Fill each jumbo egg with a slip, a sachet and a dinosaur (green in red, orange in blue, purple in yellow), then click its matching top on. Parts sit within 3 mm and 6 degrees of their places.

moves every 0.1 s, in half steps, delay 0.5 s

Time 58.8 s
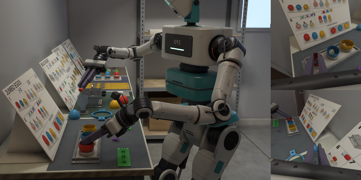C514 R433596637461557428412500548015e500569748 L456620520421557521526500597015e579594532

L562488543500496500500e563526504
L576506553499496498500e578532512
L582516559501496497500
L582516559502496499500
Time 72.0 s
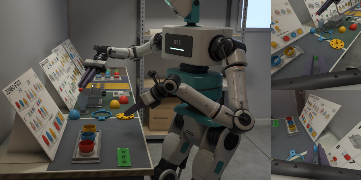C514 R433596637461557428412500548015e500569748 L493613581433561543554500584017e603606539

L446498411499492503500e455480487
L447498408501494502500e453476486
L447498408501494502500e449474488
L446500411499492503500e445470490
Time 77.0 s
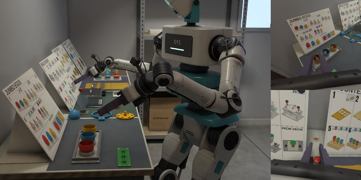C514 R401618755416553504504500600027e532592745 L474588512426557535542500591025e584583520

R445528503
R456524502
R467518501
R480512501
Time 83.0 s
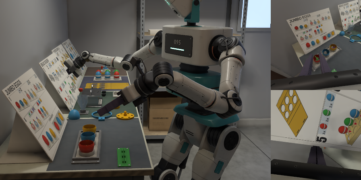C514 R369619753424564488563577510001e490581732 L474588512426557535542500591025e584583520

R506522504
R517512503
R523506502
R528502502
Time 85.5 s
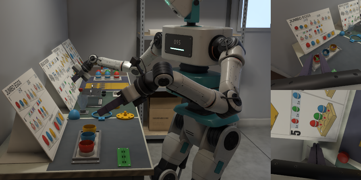C514 R385626754429569488569572508001e504588737 L474588512426557535542500591025e584583520

R516496501529478508500
R516496501528478506500
R516494501526480507500
R518494500526480507500
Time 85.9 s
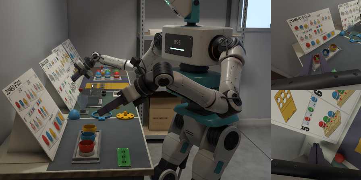C514 R388622754427568490563571532001e509589740 L474588512426557535542500591025e584583520

R518496500528478506500
R515496499528478506500
R517496498526478507500
R518494500526478507500
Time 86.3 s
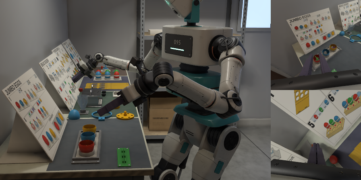C514 R392621754425566493552565556001e515590742 L474588512426557535542500591025e584583520

R516494501528480506500
R515496499529480508500
R518496500529478508500
R518494500526478507539
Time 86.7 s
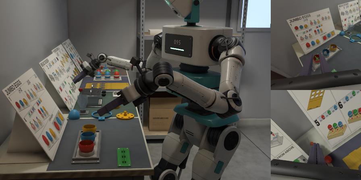C514 R396620754423563495538553576001e521590744 L474588512426557535542500591025e584583520

R515494499526478507500
R515496499528480506500
R517496498526480507500
R517496498526480507500
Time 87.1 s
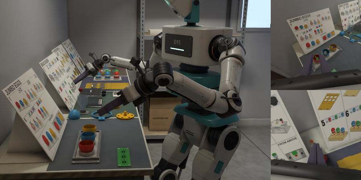C514 R400619754420560495522536591001e527590746 L474588512426557535542500591025e584583520

R513496500521484505500
R509496500513490503500
R503498501505494502500
R500500500
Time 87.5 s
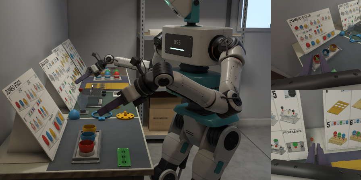C514 R403618754418557494505516599018e533589748 L474588512426557535542500591025e584583520

hold
hold
R490504498502492499497
R476508497502484499500
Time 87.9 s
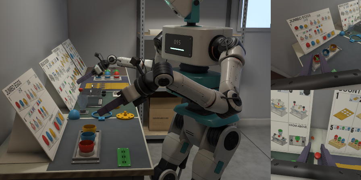C514 R406617754417555493492501600040e537587749 L474588512426557535542500591025e584583520

R463510494499476498500
R458512492499470498500
R453512492501466497497
R453514490502468499500
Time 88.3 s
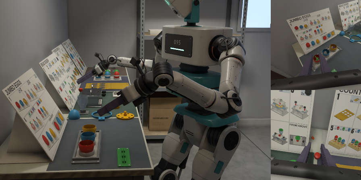C514 R406617754416554492491500600040e537587749 L474588512426557535542500591025e584583520

R448518486500476500497
R448528482502484499500
R452530482
R460528482
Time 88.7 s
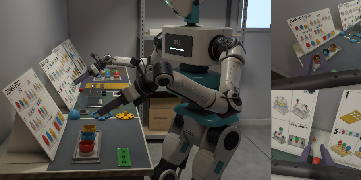C514 R399619753420555478474500596037e527584751 L474588512426557535542500591025e584583520

R468522485500500500500
R474518489
R485512492500500500497
R492508497502502499500
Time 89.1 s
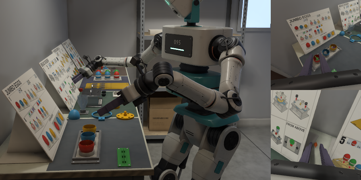C514 R388624749426556463455501589031e507580746 L474588512426557535542500591025e584583520

R495504507502510499500
R497500515500518500500
R497500517498522501500
R497500515500520500500
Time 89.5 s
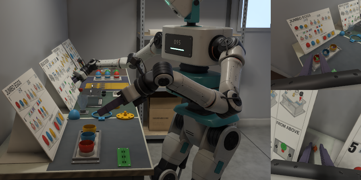C514 R380629746426556462454500589031e497579740 L474588512426557535542500591025e584583520

R498500510500514500500
R499502503
R501504497501502502497
R501506497
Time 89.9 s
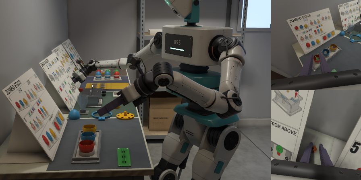C514 R379630747424556468461500592028e499580740 L474588512426557535542500591025e584583520

R500504500500500500500
R500504500499500498497
hold
hold
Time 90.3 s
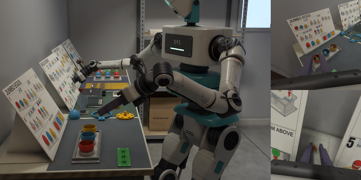C514 R378630749421556476471500596028e502581742 L474588512426557535542500591025e584583520

hold
hold
R500500500500500500497
hold
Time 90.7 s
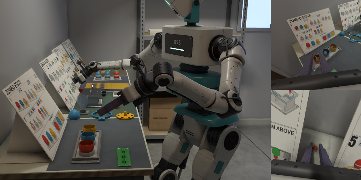C514 R378631749421556476471500596025e503582742 L474588512426557535542500591025e584583520

R500500500500500500497
hold
R500500500500500500497
hold
R500490500
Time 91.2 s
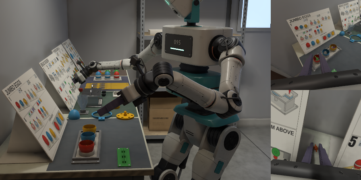C514 R378631749421556476471500596022e503582742 L474588512426557535542500591025e584583520

R500470500
R504450503e512484519
R509434504
R512436501
R509446500
